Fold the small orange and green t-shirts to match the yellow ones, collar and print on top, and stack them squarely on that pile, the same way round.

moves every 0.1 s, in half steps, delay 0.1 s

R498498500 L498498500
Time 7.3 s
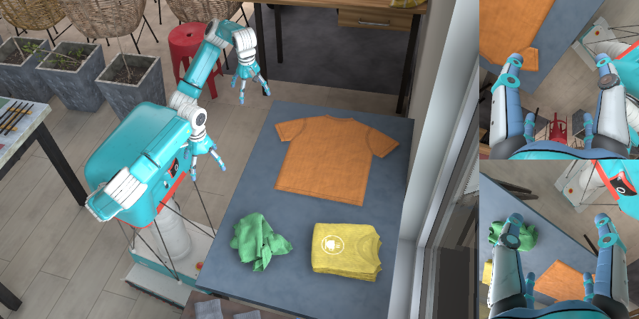C548 R436777499500600500546500589126t500427623i572500623m500572623r428500623e389739446 L477767578499600500455499411126t500573623i573500623m500427623r427500623e449742637

R498494500 L498494500
R498488502e511504495 L498488500e508500500
R497480503e517504492 L496480501e515498503
R498472500e517496492 L498472502e515490503
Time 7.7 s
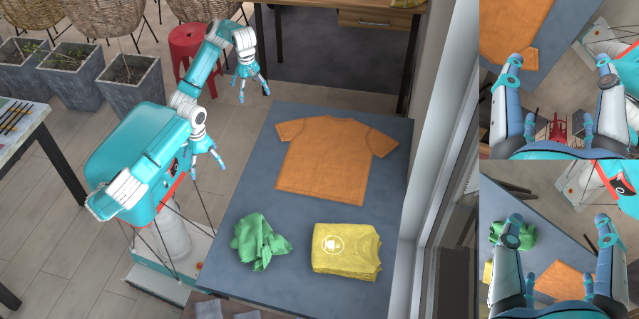C548 R435776499500600500545500589126t500427623i572500623m500572623r428500623e389739446 L477765578499600500455499410126t500573623i573500623m500427623r427500623e450742637

R496464501e513488495 L497464503e513480501
R496456501500500498500e512480497 L496456501500500498500e510472500
R498450500e510476500 L498450500e508468498
R498444502e509472504 L498444500e509464494
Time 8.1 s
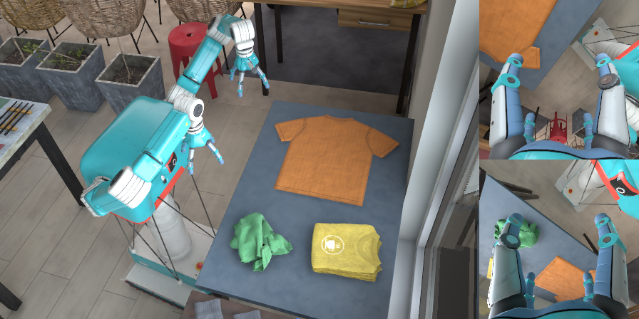C548 R435768499501600500545500589126t500427623i572500623m500572623r428500623e392737445 L477757578500600500455500410126t500573623i573500623m500427623r427500623e452738637

R498448500e507470505 L498448500e505462495
R498454500e505470503 L498454500e502462498
R498458500e504470501 L498458500e500462498
R498458500e503468503 L498458500e498460498
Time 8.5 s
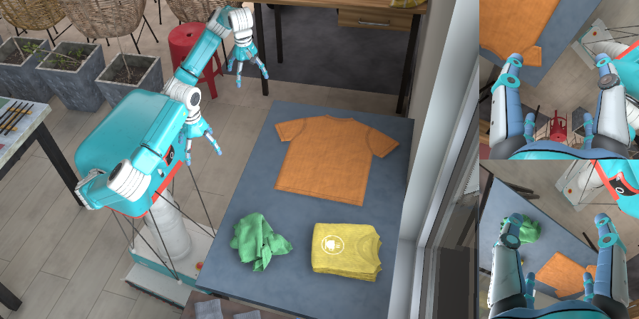C548 R435757499501600500546500589126t500427623i572500623m500572623r428500623e394730446 L477746578500600500456500410126t500573623i573500623m500427623r427500623e453730636

R500458500e502470502 L498458500e498460500
R500456500e505468503 L498456500e498460498
R498458502e502468502 L500458500e498460500
R498456502e502468502 L500456500e498458498
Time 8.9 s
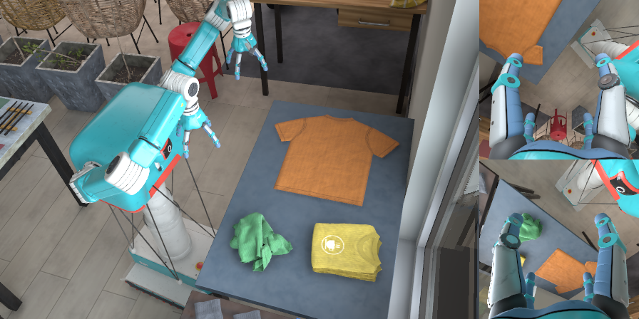C548 R435749499501600500546500589126t500427623i572500623m500572623r428500623e394723446 L477738578500600500456500410126t500573623i573500623m500427623r427500623e453721635

R498458500e502468502 L498456500e498458500
R498460500e502468500 L498458500e498460500
R498456500e502468502 L498458500e498460500
R500456500e503468503 L500458500e498460498
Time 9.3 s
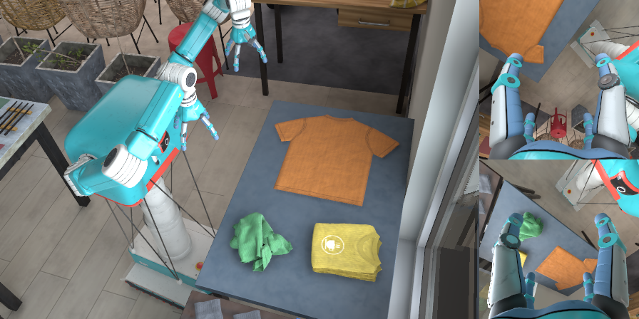C548 R435740499501600500545500589126t500427623i572500623m500572623r428500623e395716447 L477729578500600500456500410126t500573623i573500623m500427623r427500623e452712635

R500458500e502468502 L500458500e500462498
R498460500e502468502 L498460500e500462500
R498460500e504468501 L498460500e498460502
R498458500e504466501 L498458500e498458500
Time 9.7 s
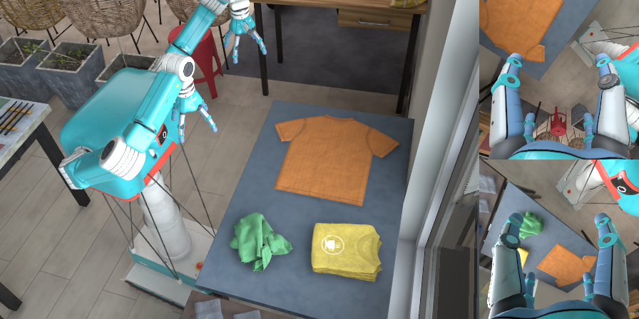C548 R435731499501600500545500589126t500427623i572500623m500572623r428500623e395709447 L477720578500600500456500410126t500573623i573500623m500427623r427500623e452704635

R498454500e502466502 L498454500e500458500
R498454500e504466501 L498454500e500458500
R498454502e505466503 L498454500e498456498
R500456502e505466503 L500456500e498458498
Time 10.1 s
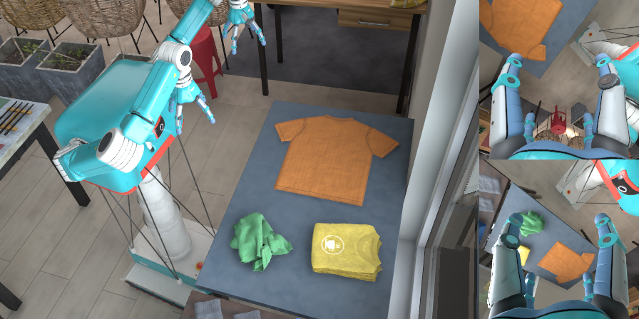C548 R435722499501600500545500589126t500427623i572500623m500572623r428500623e396702447 L477711578500600500456500410126t500573623i573500623m500427623r427500623e452695635

R500460500e504468501 L498458500e500460500
R498460500500500502500e504468499 L498460500e500460500
R498456500e504466501 L498458500500500502500e500460500
R498454500e504466501 L498456502e500458500
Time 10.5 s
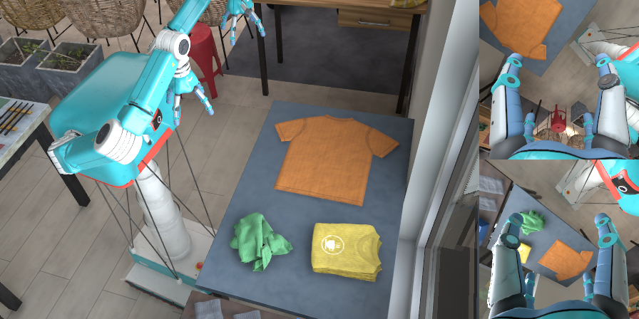C548 R436713499500600500545500589126t500427623i572500623m500572623r428500623e397694448 L477703578500600500456500410126t500573623i573500623m500427623r427500623e452686635

R498456500e502464500 L498454500e498458500
R498460500e502464498 L498460500e498460502
R498468500e501466496 L498466500e499462506
R498476502e501472496 L500474502e501472506
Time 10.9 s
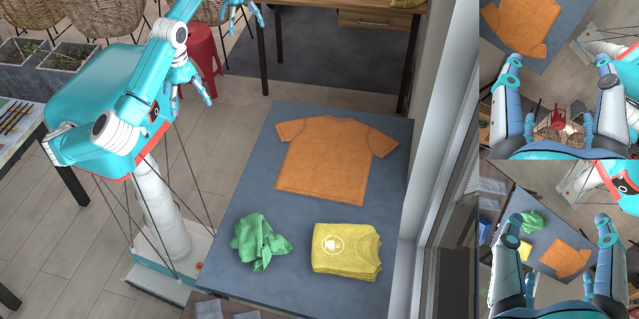C548 R436705499500600500546500589126t500427623i572500623m500572623r428500623e398687448 L477694578499600500456500410126t500573623i573500623m500427623r427500623e451677635

R498484502e500484498 L500484502e500484502
L498492500
hold
R498494500
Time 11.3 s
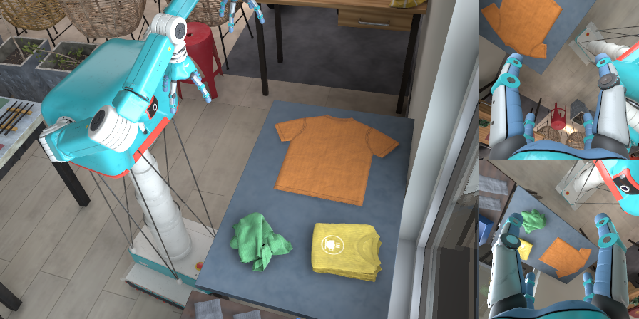C548 R436703499500600500546500589126t500427623i572500623m500572623r428500623e398683448 L478692578499600500456500410126t500573623i573500623m500427623r427500623e452672635

hold
hold
E500502
E498518
E496547
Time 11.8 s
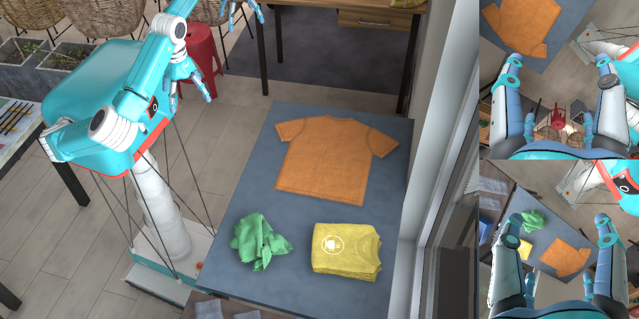C548 R436703499500600500545500589126t500427623i572500623m500572623r428500623e398683448 L477692578499600500456500410126t500573623i573500623m500427623r427500623e451672635

E492581
E490607
E489618
E490611
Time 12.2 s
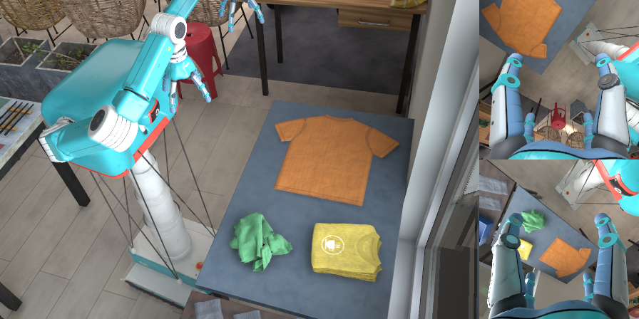C548 R436702499500600500545500589126t500427623i572500623m500572623r428500623e398683448 L477692578499600500456500410126t500573623i573500623m500427623r427500623e451672635

E492586
hold
hold
hold
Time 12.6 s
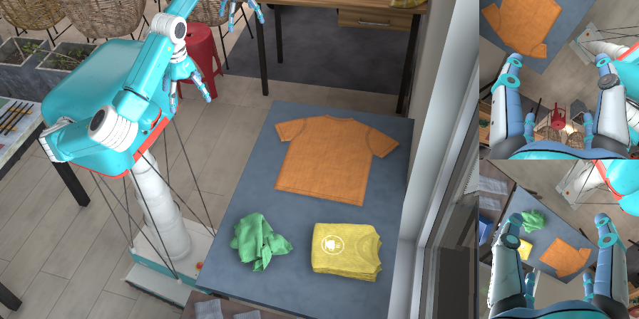C548 R436702499500600500545500589126t500427623i572500623m500572623r428500623e398683448 L477692578499600500456500410126t500573623i573500623m500427623r427500623e451672635

hold
hold
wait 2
B500500502
B501500510
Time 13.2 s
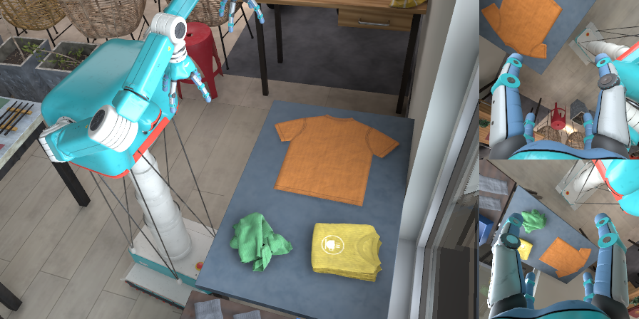C548 R436702499500600500545500589126t500427623i572500623m500572623r428500623e398683448 L477692578499600500456500410126t500573623i573500623m500427623r427500623e451672635

B503500526
R499498502 B504501543
L497498505 B505502555
L499498504 B506504563
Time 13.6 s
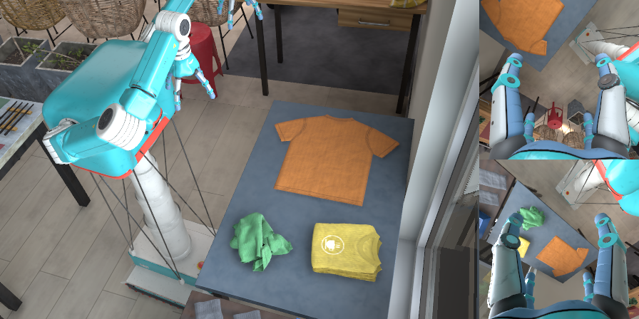C548 R439702503500600500539500592126t500427623i572500623m500572623r428500623e405683450 L475691584499600500462500408126t500573623i573500623m500427623r427500623e446672640

B507505567
B508507566
R500498502 B508509560
B506512549
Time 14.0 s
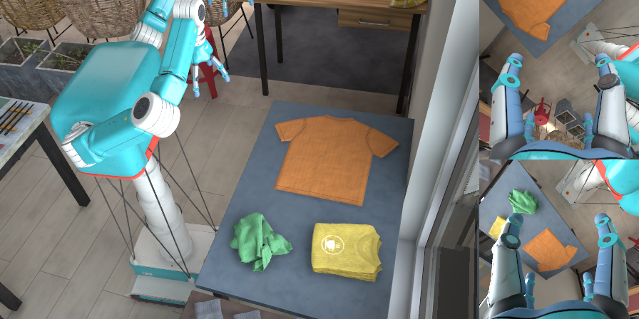C548 R449702518500600500519500598126t500427623i572500623m500572623r428500623e427683458 L467691605499600500482500402126t500573623i573500623m500427623r427500623e426673653

L502498500 B505514539
B504515531
B503517517
R498496496 L498498498 B506518507
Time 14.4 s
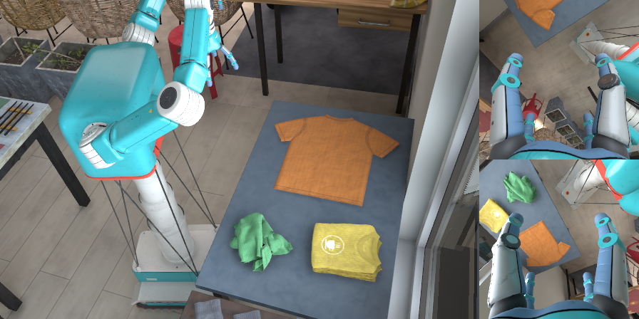C548 R454703527500600500506500600126t500427623i572500623m500572623r428500623e439683465 L461692616500600499495499400126t500573623i573500623m500427623r427500623e414673658

R494496497 B518518506
R498498502 B534518496
B546517483
L521504497 B549515479
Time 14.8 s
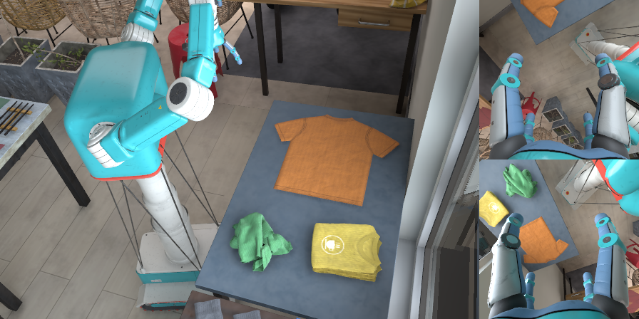C548 R458702531501600500502500600126t500427623i572500623m500572623r428500623e449683469 L461691620500600499500499400126t500573623i573500623m500427623r427500623e415672660

B545514478
B533514477
B517514476
R486494500
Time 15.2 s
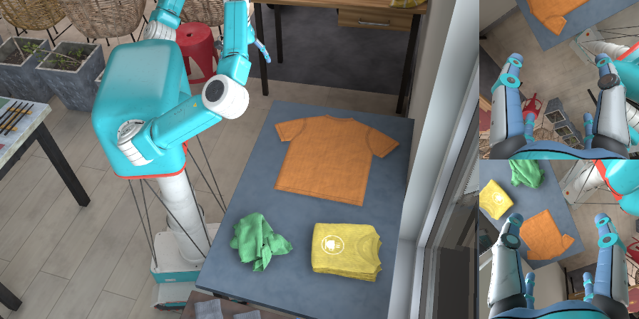C548 R479703531499600500501500600126t500427623i572500623m500572623r428500623e466683469 L481692620499600500500500400126t500573623i573500623m500427623r427500623e431672660

hold
hold
hold
hold
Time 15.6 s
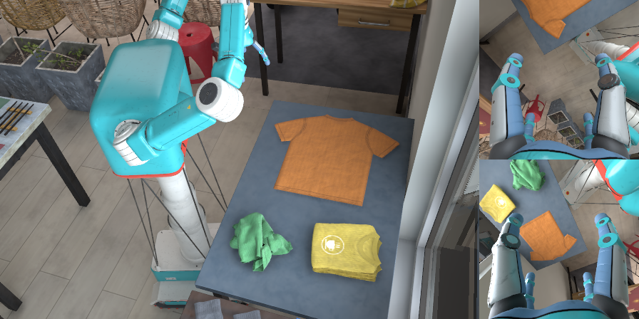C548 R478702528500600500505500600126t500427623i572500623m500572623r428500623e464683466 L484692617499600500496500400126t500573623i573500623m500427623r427500623e436672659

hold
hold
hold
hold
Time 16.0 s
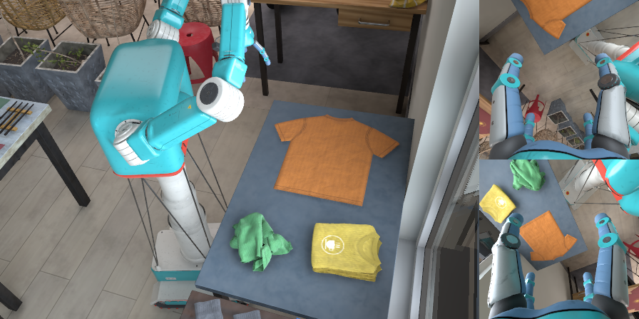C548 R478703528500600500505500600126t500427623i572500623m500572623r428500623e464683466 L484692617499600500496500400126t500573623i573500623m500427623r427500623e437672659

B500500500
R498506500e500508500 L498506500e500508500
R494520501e500522500 L494520501e500522500
R498534502e500536500 L498534502e500536502
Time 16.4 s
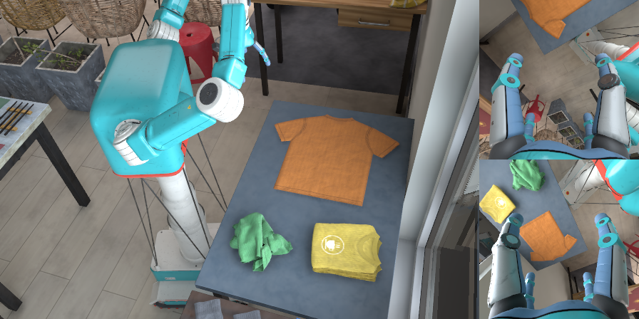C548 R477703528500600500506500600126t500427623i572500623m500572623r428500623e463683466 L484692617499600500496500400126t500573623i573500623m500427623r427500623e436673659

R504548501e504546499 L504546501e499544504
R502550498e504548497 L500550500e499546504
R496544499e502546498 L494546499e499546504
R494542501e502544498 L494542499e502544502
